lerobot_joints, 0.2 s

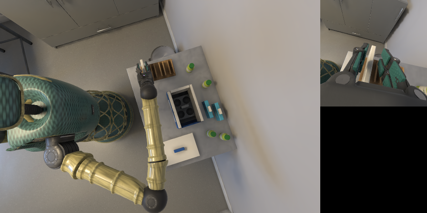R joints 104 30 82 123 109 31 -12, 526 210 177, -11 78 -62, 99 14 0, 36. Torso joints 541. Base. Camera 599 -111 1154, 0 8 -100, 99 -12 -1
{"j1.pos": 104.2, "j2.pos": 29.6, "j3.pos": 81.6, "j4.pos": 122.7, "j5.pos": 109.3, "j6.pos": 31.0, "j7.pos": -12.2, "grip.pos": 32, "t1.pos": 540.6, "forward.pos": 0.0, "left.pos": 0.0, "turn_left.pos": 0.0}

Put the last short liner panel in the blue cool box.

{"j1.pos": 103.6, "j2.pos": 28.8, "j3.pos": 80.4, "j4.pos": 122.6, "j5.pos": 107.7, "j6.pos": 29.9, "j7.pos": -11.6, "grip.pos": 32, "t1.pos": 540.6, "forward.pos": 0.0, "left.pos": 0.0, "turn_left.pos": 0.0}
